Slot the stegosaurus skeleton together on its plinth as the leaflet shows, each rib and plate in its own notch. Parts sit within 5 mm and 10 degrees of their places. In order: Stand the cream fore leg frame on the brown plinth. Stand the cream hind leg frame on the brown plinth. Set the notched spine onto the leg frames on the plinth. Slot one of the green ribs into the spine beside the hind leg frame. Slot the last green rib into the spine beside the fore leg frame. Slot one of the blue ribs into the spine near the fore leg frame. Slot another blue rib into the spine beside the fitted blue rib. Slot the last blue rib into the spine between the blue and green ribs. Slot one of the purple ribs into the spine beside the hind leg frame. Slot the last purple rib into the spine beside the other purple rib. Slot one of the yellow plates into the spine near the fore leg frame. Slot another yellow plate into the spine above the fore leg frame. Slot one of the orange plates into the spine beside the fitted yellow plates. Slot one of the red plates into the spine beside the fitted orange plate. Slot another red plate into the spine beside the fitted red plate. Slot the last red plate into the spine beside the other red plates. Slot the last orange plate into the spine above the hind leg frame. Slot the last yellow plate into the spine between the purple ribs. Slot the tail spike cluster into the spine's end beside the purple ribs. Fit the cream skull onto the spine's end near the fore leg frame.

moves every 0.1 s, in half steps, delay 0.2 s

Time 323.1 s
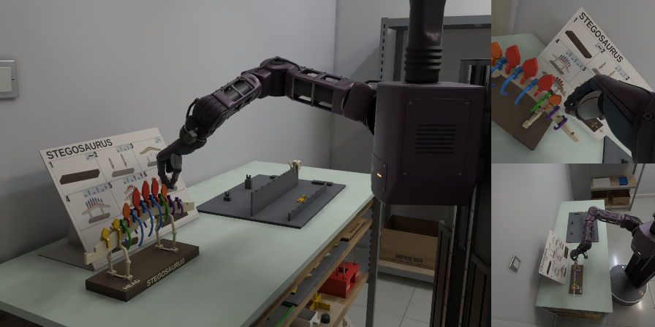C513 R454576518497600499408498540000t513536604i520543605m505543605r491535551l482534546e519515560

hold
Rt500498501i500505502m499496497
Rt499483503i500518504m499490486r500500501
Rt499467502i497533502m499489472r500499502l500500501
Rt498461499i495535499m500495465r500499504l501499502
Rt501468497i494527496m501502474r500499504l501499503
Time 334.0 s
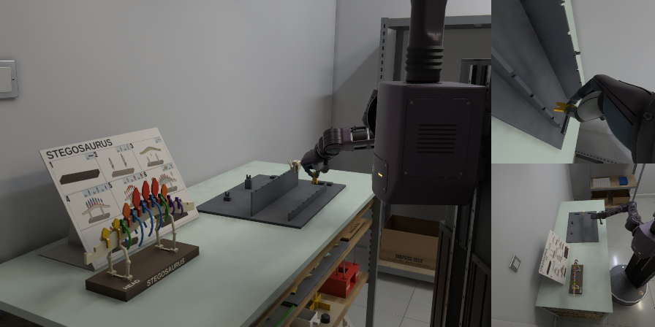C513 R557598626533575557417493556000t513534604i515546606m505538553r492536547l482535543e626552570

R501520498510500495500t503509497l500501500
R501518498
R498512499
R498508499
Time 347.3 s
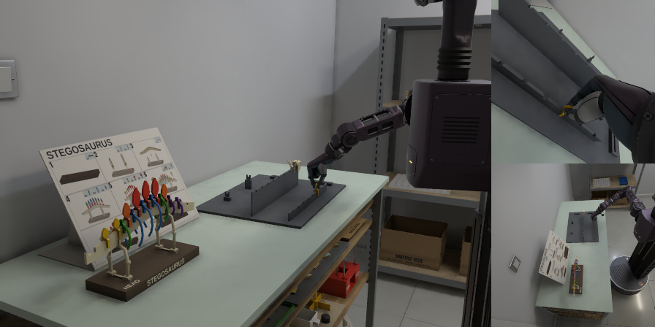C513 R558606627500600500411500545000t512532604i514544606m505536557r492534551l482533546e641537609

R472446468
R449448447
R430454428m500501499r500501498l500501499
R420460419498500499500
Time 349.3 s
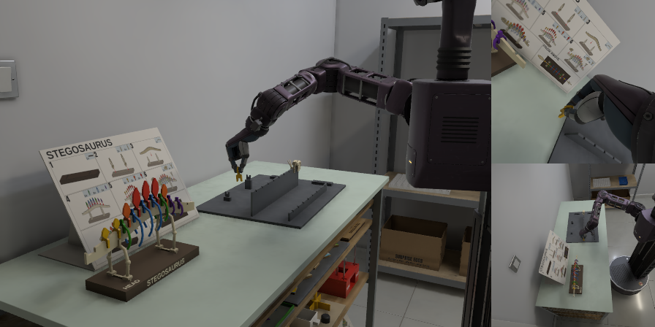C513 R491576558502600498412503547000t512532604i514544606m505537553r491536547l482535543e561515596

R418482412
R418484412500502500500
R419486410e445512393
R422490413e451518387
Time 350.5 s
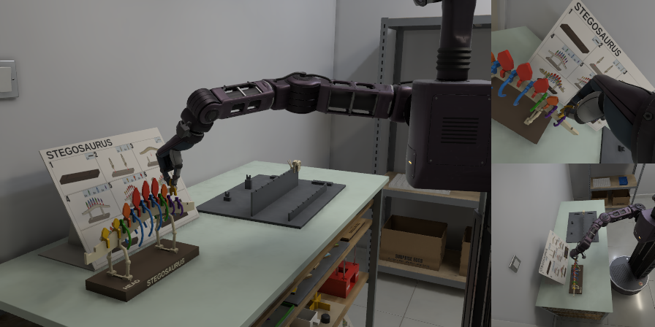C513 R454575519504600497412505548000t513532604i514544605m505537553r491536547l482535543e533525543

Re500504500
hold
hold
hold
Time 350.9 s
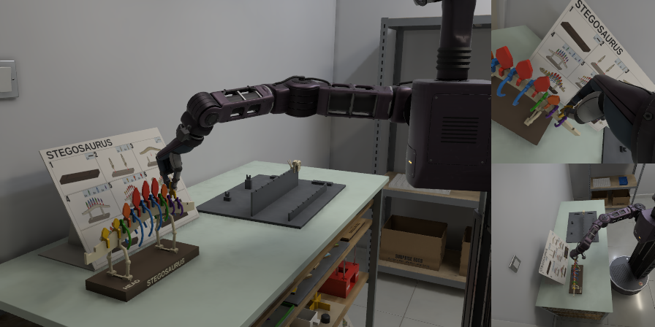C513 R454576519503600497412504548000t513532604i514544605m505537553r491536547l482535543e533527543

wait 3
R504500499
hold
R504498501
hold
R502498499
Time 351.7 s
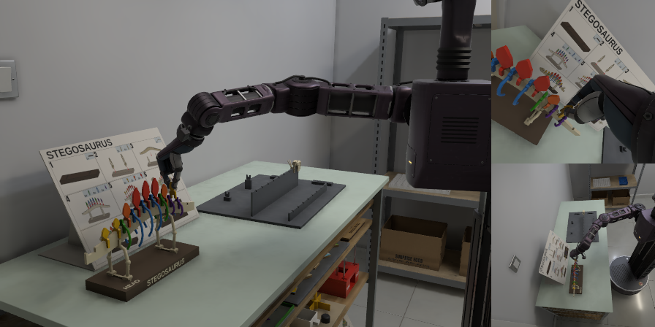C513 R454576519503600497412504548000t513532604i514544605m505537553r491536547l482535543e533526544

hold
R503500497501504502500
R504502495504508507500
R506502495505510512500
R505502497504512514500
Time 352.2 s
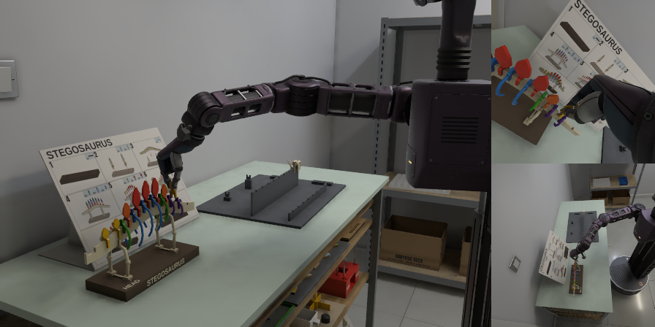C513 R454576519502600497413503549000t513532604i514544605m505537553r491536547l482535543e533526544

R505504497503510509500
R502506499503506505500
R503508497
R501508498
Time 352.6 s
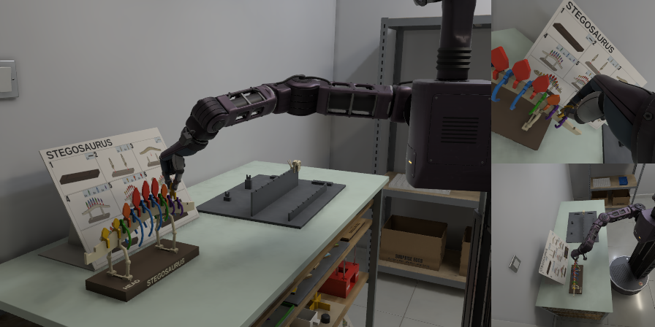C513 R455577519495600500416496555000t513532604i514544606m505537553r491536547l482535543e533526545

R502508499
R502508499
R502510499e499514502
R501510498e498520499
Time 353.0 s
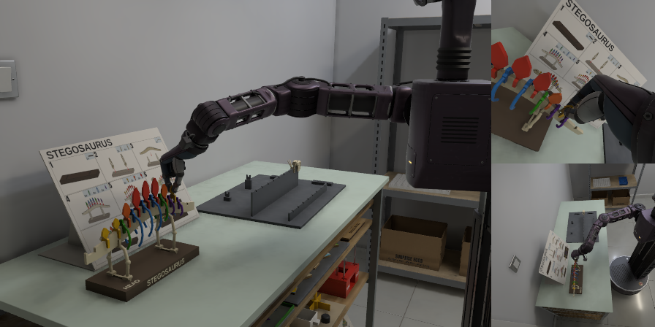C513 R455579519494600500417495555000t513532604i514544606m505537553r491536547l482535543e533527545

R501508498e501518502
R502508499
R502508499
R502506499
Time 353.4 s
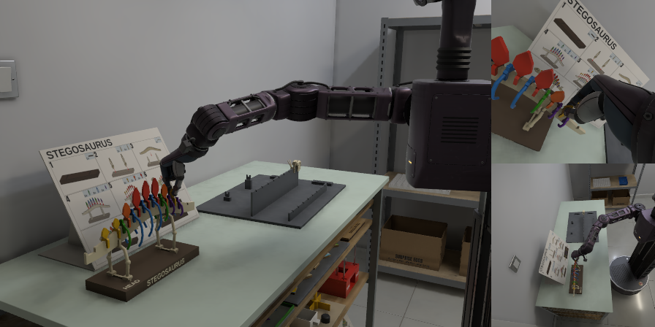C513 R455581519494600500417495555000t513532604i514544606m505537553r491536547l482535543e533530545

hold
hold
hold
Rt501505498i501495498
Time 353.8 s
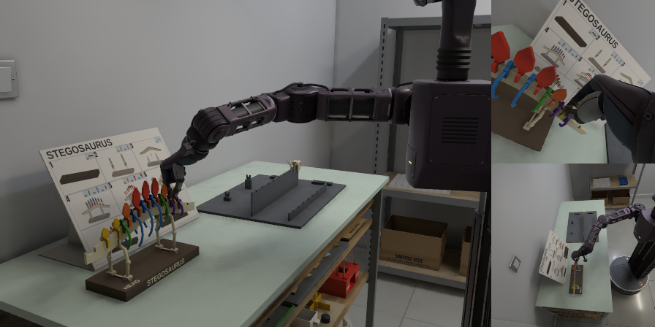C513 R455582519494600500417495555000t513532604i514544606m505537553r491536547l482535543e533531545

Rt500499500i500499500
Rt500498500i500502500
Rt500496500i499504500
Rt500493500i499511500m500499502r500500501l500500501
Rt500493500i498514499m500500505r501497503l500498504
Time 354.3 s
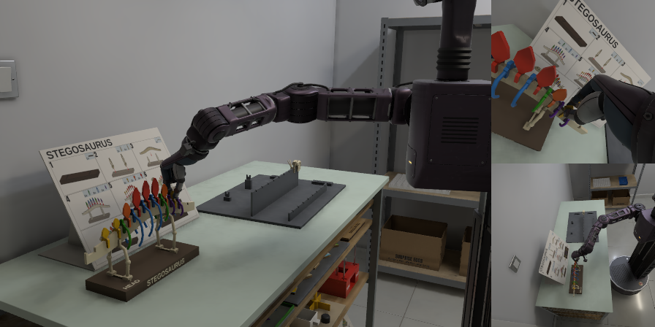C513 R455582519494600500417495555000t513530604i514545606m505537553r491536547l482535543e533531545

Rt500497500i499508498m500499506r500498505l500499503
Rt500501500i500502499m500500503r500499503l501499505
Ri500498500m500500502r500500502
Rm500500502r500501503l501499503
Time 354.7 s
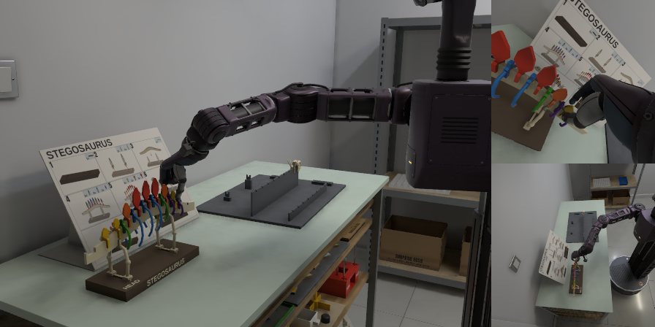C513 R455582519494600500417495555009t513524604i513555605m505536559r491534551l482534546e533531545

Rl500499502
Rm500500502r500501503l500500501
Rm500500502r500500502l500500501
hold
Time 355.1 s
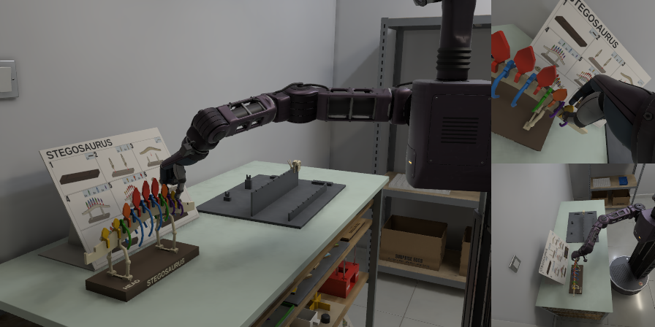C513 R455582519494600500417495555007t513525604i513553605m506536561r492534555l482533550e533531545

R501494498
R502488499
R507472504
R514462517t500493500i500507500e504464526
R528460544e514446558
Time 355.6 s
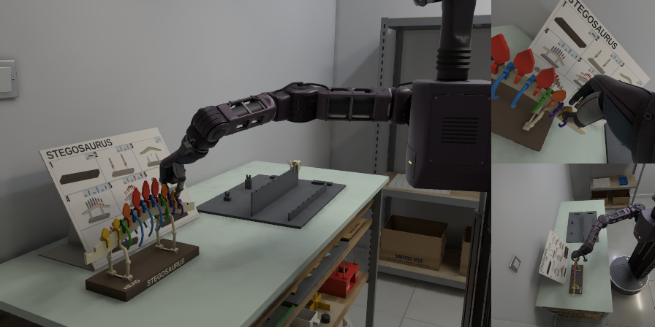C513 R455580519494600500417495555007t513525604i513553605m506536562r492534555l482533550e533530546

R547470573501498498500e523448591
R561480594t500497500e534468615
R565488601501498498500e544482618
R565492601501498498500e553490614
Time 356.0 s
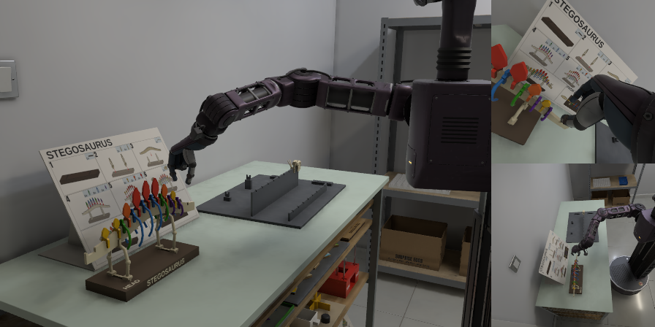C513 R462574531494600500416495555017t513519604i513560605m506536562r492534555l482533550e537521562

R566496600501496498500e560490606
R566498600e566492600
R566500600501498498500e572496593
R566500600501498496500e576500586
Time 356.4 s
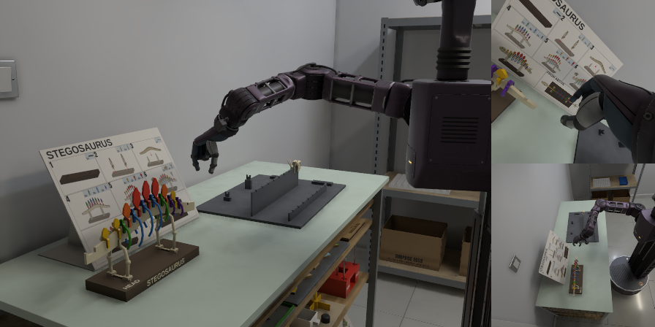C513 R473573549495600500415495553018t513518604i513560605m506536562r492534555l482533550e545519578

R566500600499498496500e581504579
R564500599499498498500e585504572
R566502600501498498500
R564502599501496498500
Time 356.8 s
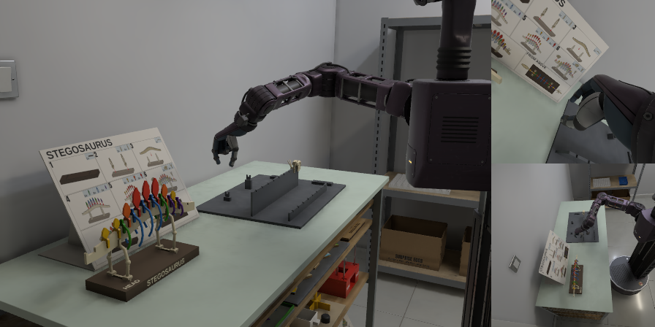C513 R488573571496600500415497552018t513518604i513560605m506536562r492534555l482533550e564519599

R564504599
R564504599501498498500
R565504597501498498500
R565504597501498498500
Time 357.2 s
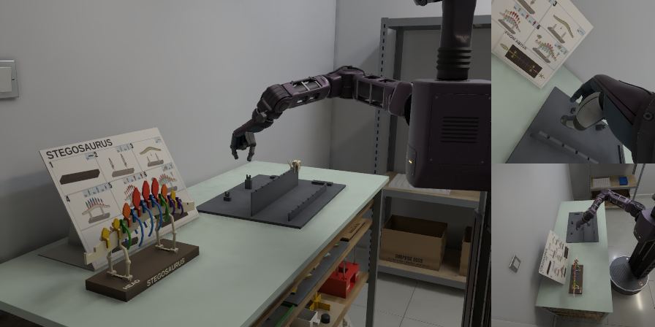C513 R500574591497600500414497550018t513518604i513560605m506536562r492534555l482533550e583523610

R564506599501498498500
R564506599501498498500
R564508599501498498500
R565508597501498498500
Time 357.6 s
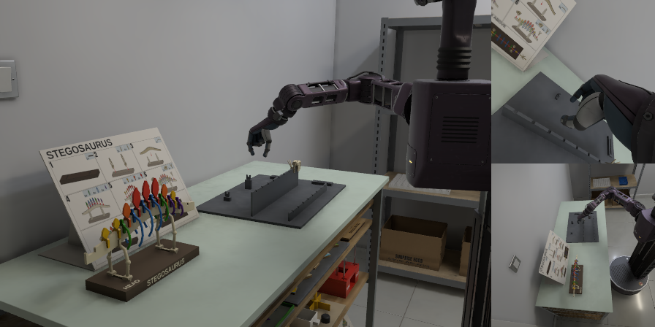C513 R513575611498600500413498549018t513518604i513560605m506536562r492534555l482533550e600527615

R565510597501498498500
R564510599501498498500
R562510598
R562514598501498498500
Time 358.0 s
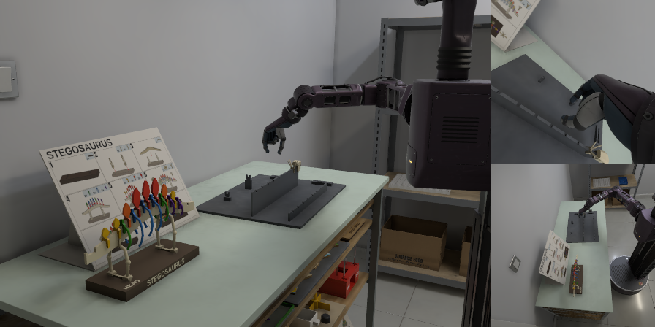C513 R524577628499600500412499547018t513518604i513560605m506536562r492534555l482533550e611530616

R561518594501496498500
R555520586
R545520572
R532526552
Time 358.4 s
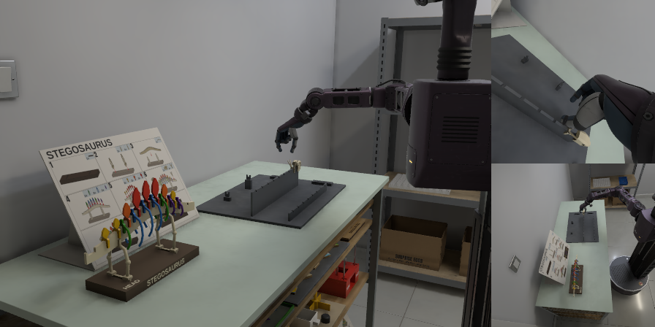C513 R537581650500600499411500545018t513518604i513560605m506536562r492534555l482533550e620533615

R522528532
R510526514
R503518503
R499512498
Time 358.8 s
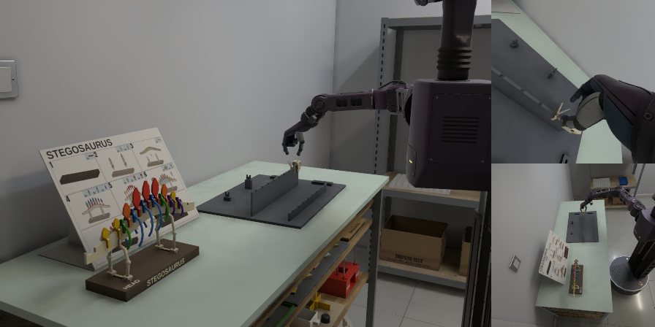C513 R542586657500600500411500545018t513518604i513560605m506536562r492534555l482533550e621533615

hold
R499502496
hold
hold
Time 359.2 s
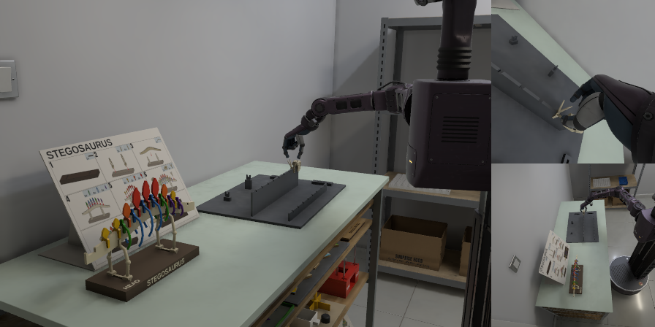C513 R542588658500600500411500545018t513518604i513560605m506536562r492534555l482533550e620534615

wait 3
R499498498
hold
hold
R499502496
R499508496
R497520497
R498530499
R499532498
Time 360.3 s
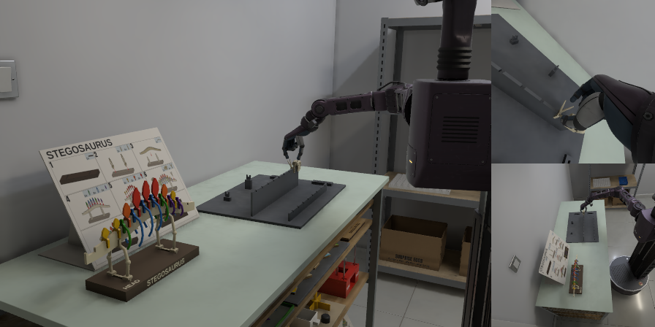C513 R542590657500600500411500545018t513518604i513560605m506536562r492534555l482533550e620534615

R499524498
R499514498
hold
hold
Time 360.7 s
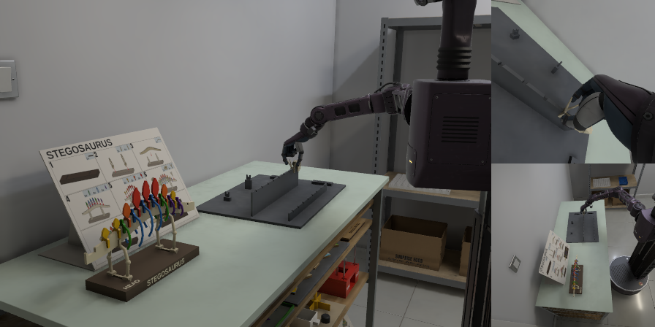C513 R541595657500600500411500545018t513518604i513560605m506536562r492534555l482533550e618534615

hold
Rt500505500i500496500
hold
Rt500505500i500496500
Rt500504500i500496500
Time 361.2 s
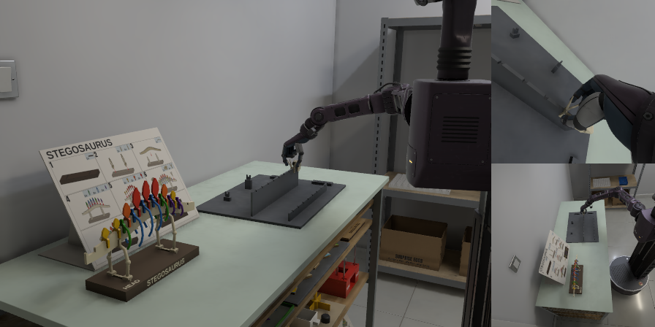C513 R541595658500600500411500545013t513521604i513558605m506536562r492534555l482533550e618534615

Rt500503500i500496500
Rt500503500i500496500
Rt500504500i500495500
Rt500501499i500498499
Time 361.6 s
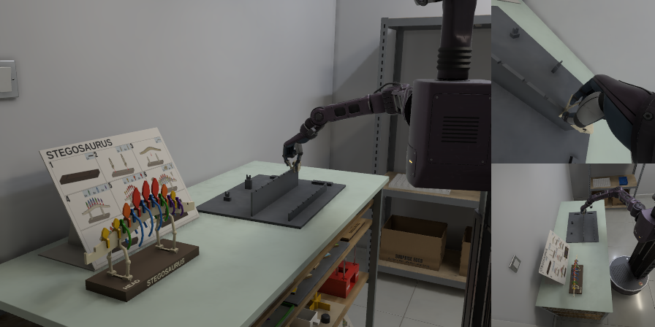C513 R541595658500600500411500545008t513525605i513554606m506536562r492534555l482533550e618534615

Rt500504499i500496499m500500499r500500499l500500499
Rm500500498r500500498l501500498
Rt500506499i500495499m500500497
Ri501495499r500500498l501500498
Rm500500497r500500498
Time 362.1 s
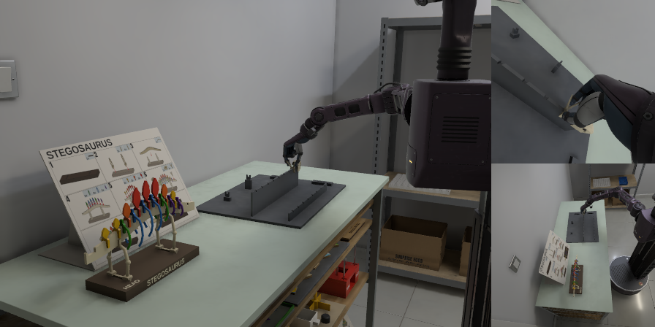C513 R541595658500600500411500545007t513525604i513553605m506537561r492534554l482533549e618534615

Rl500501498
hold
Rr500501499
R501494496m500500499r500501499
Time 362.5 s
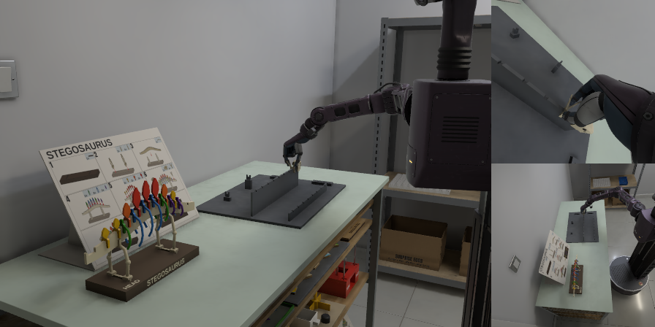C513 R541595658500600500411500545006t513526604i513553605m506537558r492534552l482534546e618534615

R501488496i501494499l500500499
R499470496t501506499r500500499
R495452490
R479448464
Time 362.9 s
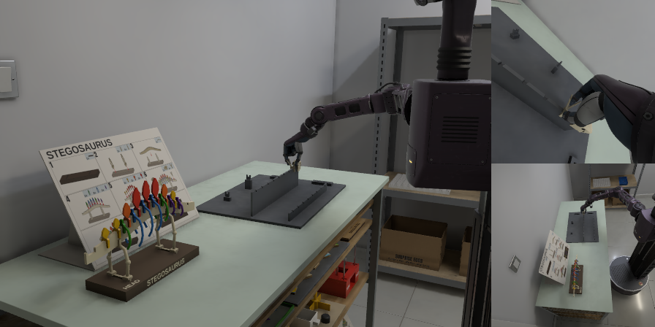C513 R541593657500600500411500545006t513526604i513553606m506537557r492535551l482534546e619534615

R461454436i500494498
R447464413502500501500m500500499
R439472404502502501500
R437478399499502502500
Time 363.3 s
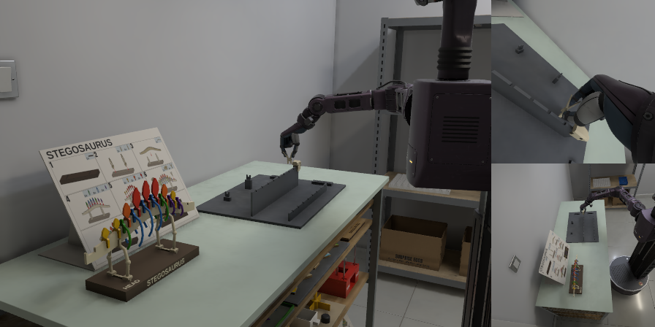C513 R537585650500600500411500546006t513526605i513552606m506537557r492535550l482534545e620533615

R437482397499502502500
R437482397499502502500
R435484397
R435486397e432484496
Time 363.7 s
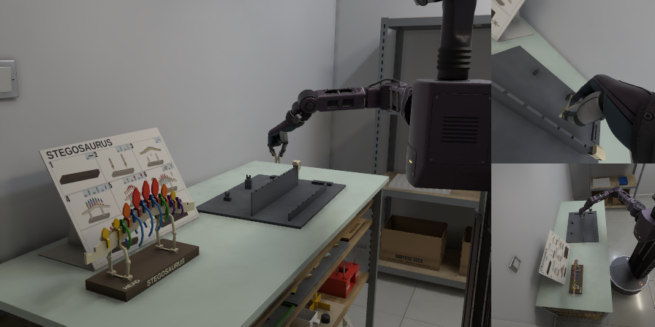C513 R523580628498600501412498547006t513526605i513552605m506537556r492535550l482534545e612532616

R435488397499502502500e423482493
R435488397e422478489
R437488397499502502500e413482482
R438488395499502502500e409486476
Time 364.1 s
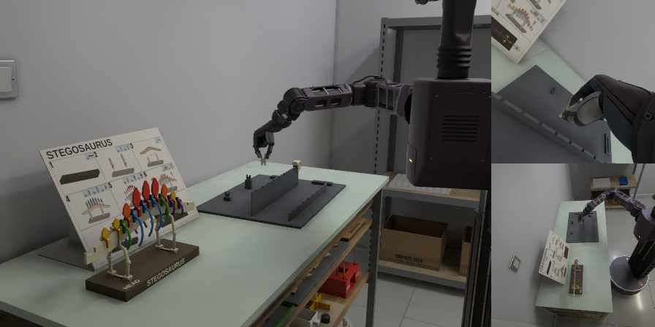C513 R510578608498600501412498548006t513526605i513552605m506537556r492535550l482534545e597529614

R438488395
R436492395499502502500
R435492397
R437492397501502502500e406480446
